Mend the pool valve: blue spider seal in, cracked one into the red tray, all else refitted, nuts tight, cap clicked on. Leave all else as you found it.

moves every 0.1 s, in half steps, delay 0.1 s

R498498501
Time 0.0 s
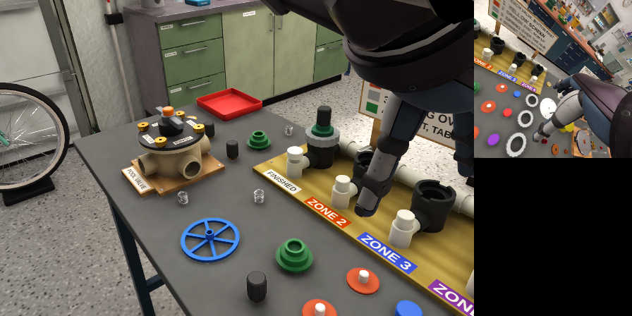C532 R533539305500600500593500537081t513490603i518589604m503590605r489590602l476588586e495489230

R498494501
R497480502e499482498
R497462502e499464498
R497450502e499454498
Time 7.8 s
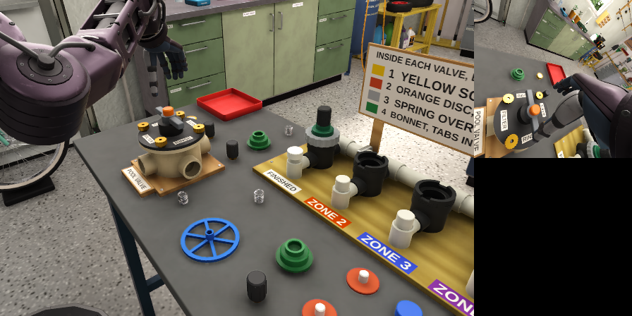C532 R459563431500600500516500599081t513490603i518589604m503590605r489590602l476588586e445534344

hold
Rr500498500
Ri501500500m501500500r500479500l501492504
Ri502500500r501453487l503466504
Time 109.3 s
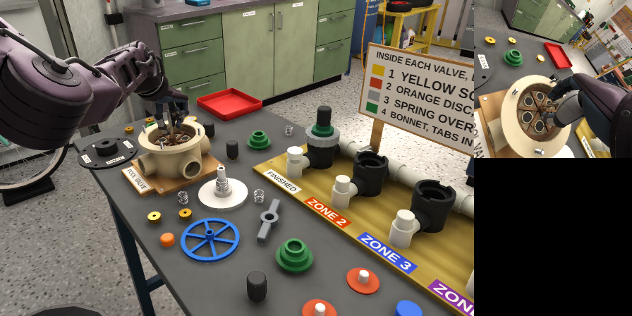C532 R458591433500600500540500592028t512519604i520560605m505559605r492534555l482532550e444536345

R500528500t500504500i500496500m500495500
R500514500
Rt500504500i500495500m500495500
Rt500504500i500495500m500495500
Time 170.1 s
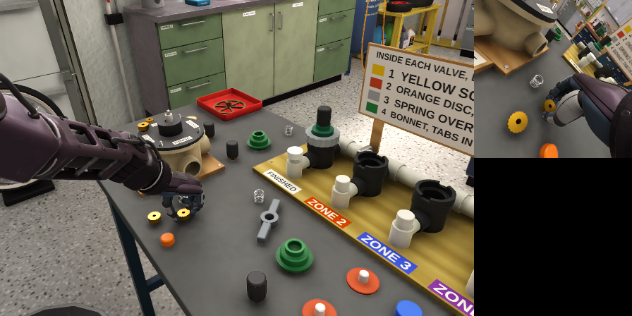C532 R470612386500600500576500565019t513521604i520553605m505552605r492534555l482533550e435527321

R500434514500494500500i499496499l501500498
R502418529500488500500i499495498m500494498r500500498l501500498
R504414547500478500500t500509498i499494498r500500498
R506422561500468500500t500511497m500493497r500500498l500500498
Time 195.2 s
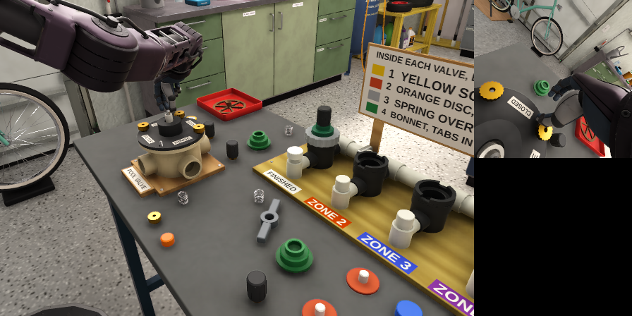C532 R454588457500600500439500579037t519515605i520564605m505564605r492534555l482533550e451532379

R532500487t494500500
R522500471t495497501
R507500462t497494501
R487500465t500493501
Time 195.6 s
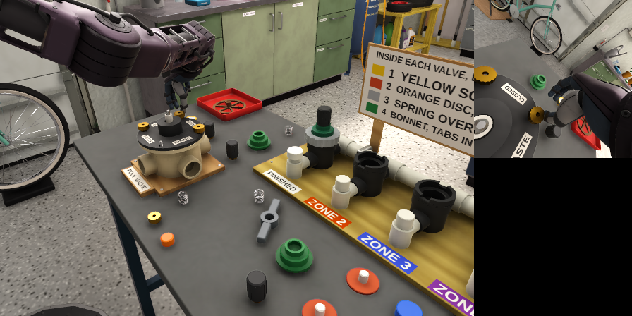C532 R460588456500600500439500579029t511522603i520564605m505564605r492534555l482533550e451531380

R469500475t503493501
R460498493t506496501
R459500514t507500500
R467500531t506504500
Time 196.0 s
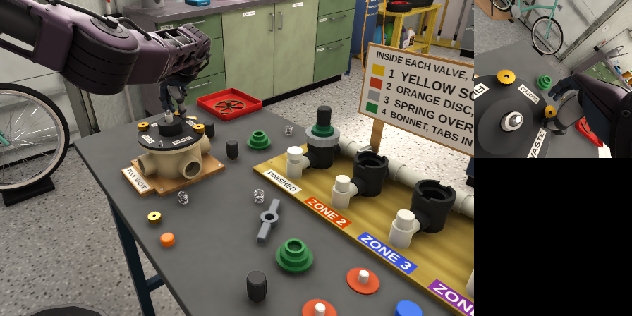C532 R457588451500600500439500579042t509509605i520564605m505564605r492534555l482533550e452531374

R484500539t503508500
R505500537t499509500
R523498525t495508500
R534500509t493504499
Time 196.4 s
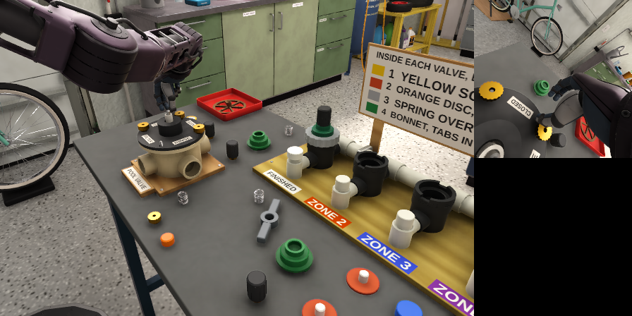C532 R454588457500600500439500579037t520514605i520564605m505564605r492534555l482533550e450532379

R533500488t493501499e507488500
R522500471t495497500
R506498461t497494501
R492498462t499493501
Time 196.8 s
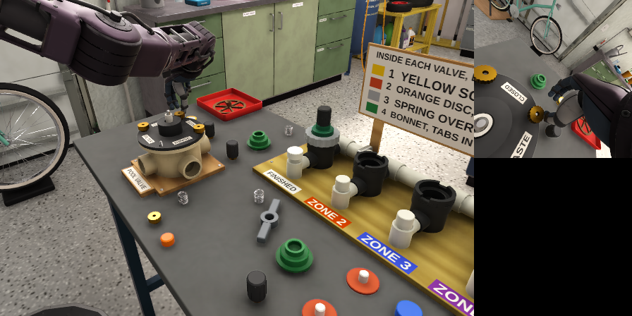C532 R461588456500600500439500579029t511522603i520564605m505564605r492534555l482533550e451530380

R489500476t503492501
Rt507491501
R493498497t507495501
Rt503499500
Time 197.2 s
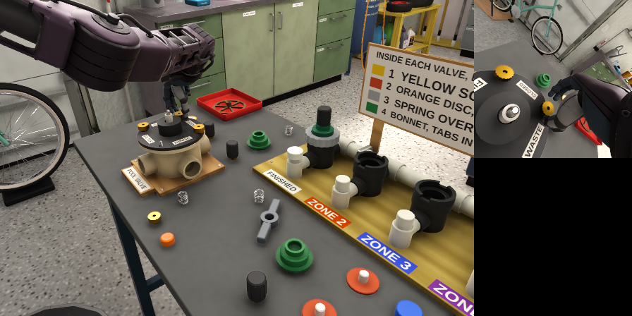C532 R460588451500600500439500579037t510514604i520564605m505564605r492534555l482533550e452530375

Rt501502500
hold
hold
R496500500
hold
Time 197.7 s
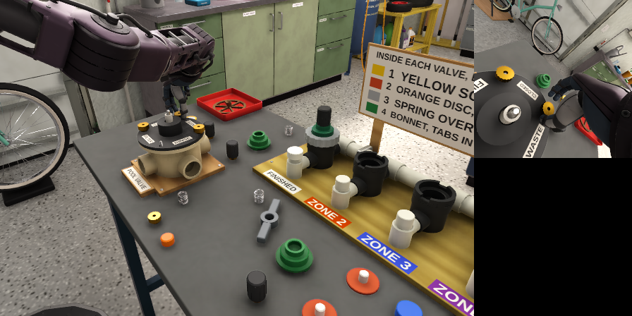C532 R460588451500600500439500579037t513514604i520564605m505564605r492534555l482533550e452530375

hold
R479500501
R463500502t500502500
R461500513
R468498528t502507500
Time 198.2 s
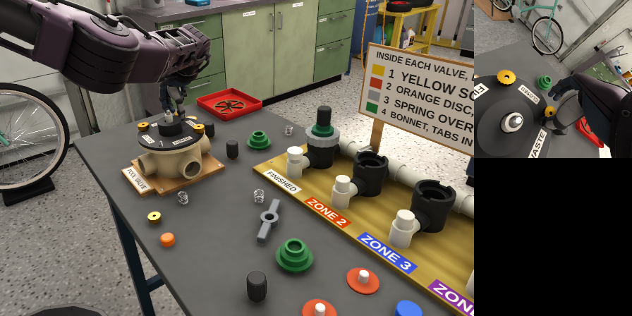C532 R457589451500600500439500579041t511510605i520564605m505564605r492534555l482533550e452531374

R483496540t501509500
R499496543t500514499
R522498534t496514499
R535500513500496500500t495508499
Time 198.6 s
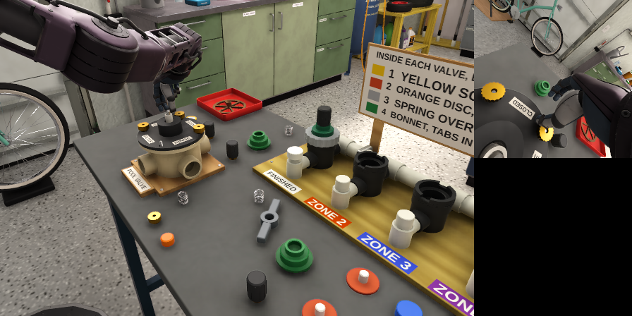C532 R453588457500600500439500579037t517514605i520564605m505564605r492534555l482533550e451532379

R533500488500484500500t498499500
R524498468500470500500t499496500
R512498456500464500500t500495500
R504498455500464500500t501502501i500495500m500495500e511486491
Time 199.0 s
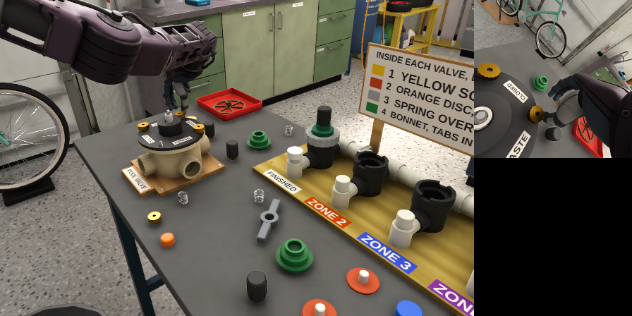C532 R460589456500600500431500572031t511520604i520564605m505564605r492534555l482533550e451531383

R500498467500476500500e512484490
R499498484t502499500i500495500m500495500e508488495
Rt501497500i500495500m500495500
Ri500495500m500495500
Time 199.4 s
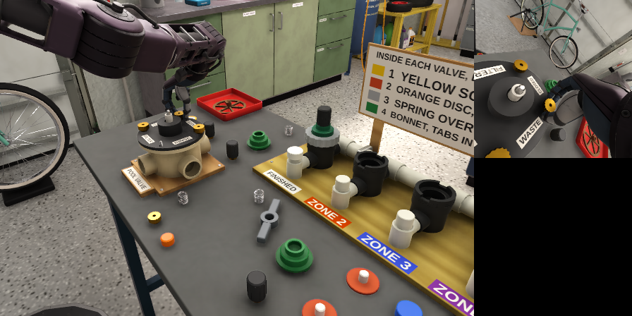C532 R461589449499600500419500559026t512520605i520559605m505559605r492534555l482533550e453528381

Ri500495500m500495500
Ri500495500m500495500
Ri500495500m500495500
Rt500503499i500499499m500499499
Rt500508499i499497499m500497498r500500499l500500499
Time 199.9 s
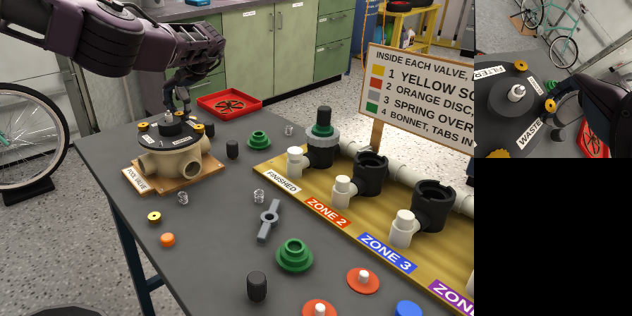C532 R461589449499600500419500559024t513517605i520553606m505553606r492534555l482533550e453528382

Rt501513497i499495498m500495497r500500497l500500498
Rt502519495i498491497m499491496
R499498498499502498500t503526490i498486494m499487493l501500498
R499498498499530498500t502524491m499487494r500500498l501500498
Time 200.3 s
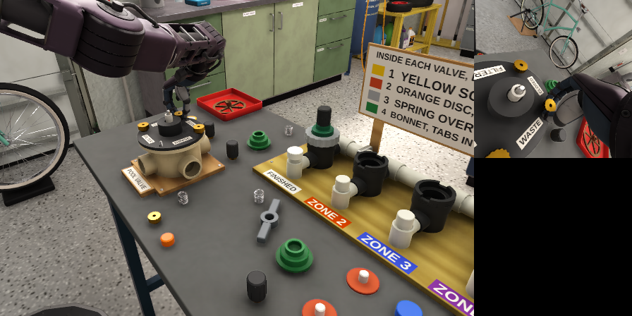C532 R461589449499600500419500559017t513523604i520553605m505553605r492534553l482533548e453528382

R500498500500564500500t502525490i498484494m500486493r500500498
R499498498502588499500m500486494r500500498l500500498
R500498500502592499500t505525490r500500498l500500498
R500498500502564499500t508525490i496487495m498484493r500500498
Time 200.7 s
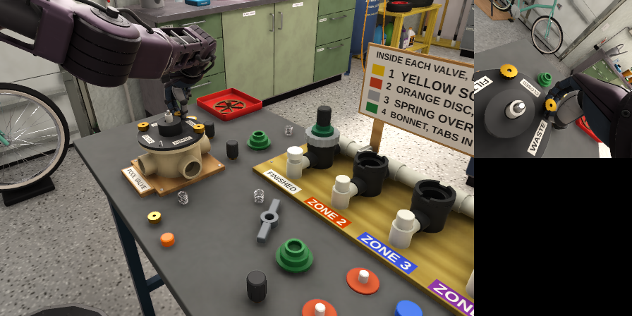C532 R461589449500600499447501584015t509524603i522551605m506553605r492533551l483533546e453529372

hold
R501498502500508500500t511525490m498483492r500501498l500501499
hold
Rt513526490l500501499
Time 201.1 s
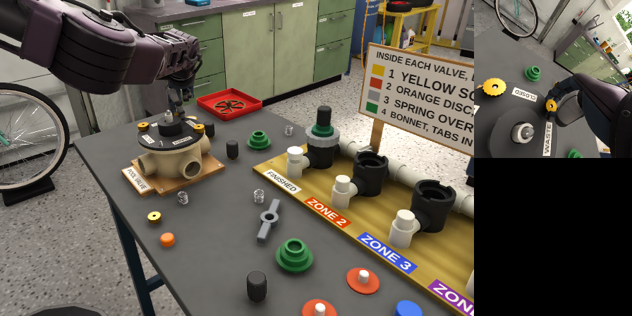C532 R461589449500600500472500596014t507524603i521550604m505553605r492533549l482534544e453528366

Rt508516495i497493497m498490496
Rt501503500i499499500m499498500r500500501l500499500
Rt499498500i500502500m499502500
Rt500497500i501503500m500504500
R502494499t501493500i501509500m500508499r500499501l500500501
